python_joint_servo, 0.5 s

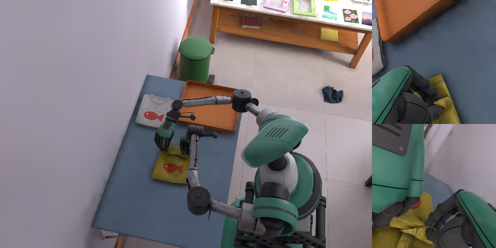R joints 76 49 -59 79 126 -62 -63, 603 -139 44, 0 43 -90, 25 87 42, 0, tips 16 40 123, 22 54 126, 4 55 125, -13 49 122, -28 51 109. L joints 104 0 -88 82 80 -80 6, 478 -139 42, -1 42 -91, -27 87 40, 0, tips 15 -39 123, 20 -55 126, 4 -54 125, -13 -49 121, -28 -51 109. Torso joints 124. Base. Camera 347 861 1705, 9 -57 -81, -98 -21 4
right.servo_j([1.327, 0.861, -1.028, 1.384, 2.191, -1.079, -1.098])
right.gripper.move(0.000)
right.move_thumb(0.016, 0.040, 0.123)
right.move_index(0.022, 0.054, 0.126)
right.move_middle(0.004, 0.055, 0.125)
right.move_ring(-0.013, 0.049, 0.122)
right.move_little(-0.028, 0.051, 0.109)
left.servo_j([1.821, 0.007, -1.529, 1.423, 1.389, -1.389, 0.096])
left.gripper.move(0.000)
left.move_thumb(0.015, -0.039, 0.123)
left.move_index(0.020, -0.055, 0.126)
left.move_middle(0.004, -0.054, 0.125)
left.move_ring(-0.013, -0.049, 0.121)
left.move_little(-0.028, -0.051, 0.109)
torso.move(0.124)
base.move(0.000, 0.000, 0.000)

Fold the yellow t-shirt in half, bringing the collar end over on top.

right.servo_j([1.339, 0.863, -1.035, 1.382, 2.177, -1.088, -1.087])
right.gripper.move(0.018)
right.move_thumb(0.015, 0.030, 0.125)
right.move_index(0.021, 0.065, 0.126)
right.move_middle(0.004, 0.064, 0.126)
right.move_ring(-0.013, 0.065, 0.122)
right.move_little(-0.028, 0.064, 0.110)
left.servo_j([1.821, 0.001, -1.525, 1.420, 1.389, -1.387, 0.099])
left.gripper.move(0.018)
left.move_thumb(0.015, -0.029, 0.125)
left.move_index(0.021, -0.064, 0.126)
left.move_middle(0.004, -0.064, 0.126)
left.move_ring(-0.013, -0.062, 0.122)
left.move_little(-0.028, -0.064, 0.109)
